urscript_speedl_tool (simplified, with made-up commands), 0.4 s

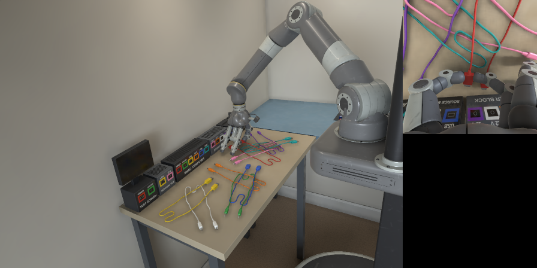R 119 634 1299, -1 100 -2, -68 -2 -73, 14, tips 0 -22 156, 30 116 164, 0 15 158, -30 116 164. Base. Camera 653, -5 40 92, 99 13 0

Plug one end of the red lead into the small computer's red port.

speedl(in_tool([0.000, 0.001, -0.020, 0.00, 0.00, 0.00]), a=5)
rq_move(255)
set_thumb([0.000, 0.000, 0.000])
set_index([0.000, -0.017, 0.013])
set_middle([0.000, 0.000, 0.000])
set_ring([0.000, -0.017, 0.013])
set_base([0.000, 0.000, 0.000])
